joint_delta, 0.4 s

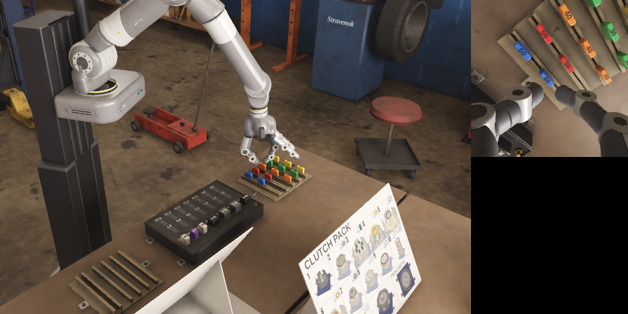R joints 3 44 15 106 -27 31 -8, 606 91 116, 8 4 -100, 91 40 9, 12, tips 0 -19 176, 30 122 159, 0 16 178, -30 122 159. Torso joints 909. Base. Camera 878 -1318 983, -21 83 -52, 97 26 2

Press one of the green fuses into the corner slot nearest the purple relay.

R471525543462456529402501t500499500i500503497m500500500r500504497 B500500500
